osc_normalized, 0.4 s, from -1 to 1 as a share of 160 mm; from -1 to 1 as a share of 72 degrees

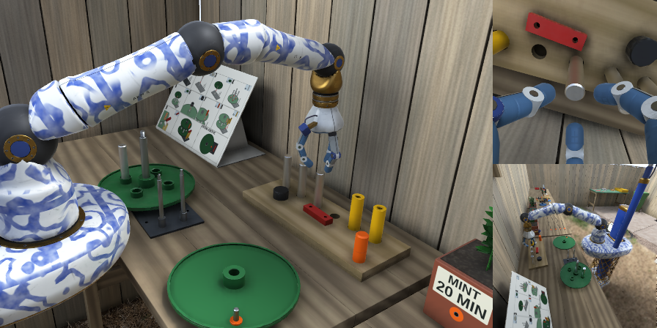R 700 -51 146, 4 -1 -100, 18 98 0, 41, tips 0 -29 146, 24 14 147, -24 14 146. Base. Camera -22 -800 613, 50 75 -42, 84 -55 2

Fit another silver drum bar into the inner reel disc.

[-0.004, -0.008, -0.171, 0.005, -0.004, 0.000, 0.46, 0.000, 0.013, 0.000, -0.013, -0.013, 0.000, 0.006, -0.007, 0.000, 0.000, 0.000, 0.000]
